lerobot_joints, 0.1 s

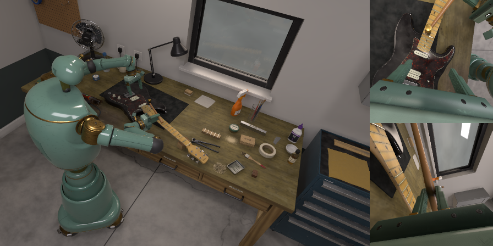R joints 76 40 -112 122 7 -116 58, 520 -171 134, 100 -7 0, 0 0 100, 21. L joints 86 25 -64 89 125 -119 23, 519 74 203, 5 -26 -96, -98 -19 0, 90. Torso joints 363. Base. Camera -246 -1054 1225, 55 46 -69, 72 -68 12
{"right_j1.pos": 75.7, "right_j2.pos": 40.4, "right_j3.pos": -112.2, "right_j4.pos": 122.3, "right_j5.pos": 6.7, "right_j6.pos": -116.0, "right_j7.pos": 58.1, "right_grip.pos": 19, "left_j1.pos": 85.8, "left_j2.pos": 24.8, "left_j3.pos": -64.2, "left_j4.pos": 89.0, "left_j5.pos": 125.0, "left_j6.pos": -119.1, "left_j7.pos": 22.7, "left_grip.pos": 82, "t1.pos": 363.4, "forward.pos": 0.0, "left.pos": 0.0, "turn_left.pos": 0.0}

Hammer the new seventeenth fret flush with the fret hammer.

{"right_j1.pos": 76.5, "right_j2.pos": 40.4, "right_j3.pos": -106.9, "right_j4.pos": 125.2, "right_j5.pos": 8.4, "right_j6.pos": -117.0, "right_j7.pos": 62.3, "right_grip.pos": 0, "left_j1.pos": 85.7, "left_j2.pos": 24.8, "left_j3.pos": -64.2, "left_j4.pos": 89.1, "left_j5.pos": 124.9, "left_j6.pos": -119.0, "left_j7.pos": 22.6, "left_grip.pos": 82, "t1.pos": 364.2, "forward.pos": -0.1, "left.pos": 0.1, "turn_left.pos": 0.0}
